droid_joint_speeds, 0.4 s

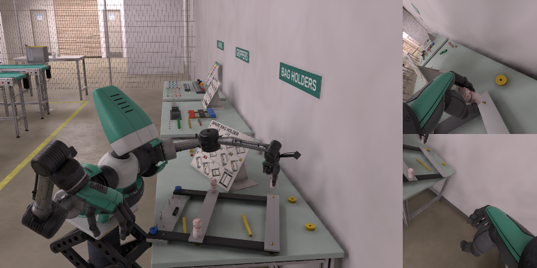R joints 128 66 -51 55 90 -116 -36, 475 -522 356, 0 1 -100, 83 56 1, 45, tips 15 17 124, 21 76 125, 4 76 125, -13 77 122, -28 79 109. L joints 120 39 -102 57 67 -112 115, 637 420 118, 0 1 -100, 26 -97 -1, 23, tips 15 -27 124, 24 -64 125, 6 -65 125, -10 -43 56, -22 -41 51. Torso joints 132. Base. Camera 984 -1095 821, -41 86 -30, 90 43 0

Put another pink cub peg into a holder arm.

[0.00, 0.00, 0.00, 0.00, 0.00, 0.00, 0.00, 0.53, 0.000, 0.000, 0.000, 0.000, 0.000, 0.000, 0.000, 0.000, 0.000, 0.000, 0.000, 0.000, 0.000, 0.000, 0.000, -0.05, 0.01, 0.01, 0.01, -0.01, 0.03, 0.03, 0.92, -0.001, 0.009, 0.003, 0.001, -0.004, 0.001, 0.000, -0.004, 0.001, 0.000, 0.000, 0.000, 0.000, 0.000, 0.000, 0.000, 0.000, 0.000, 0.000]
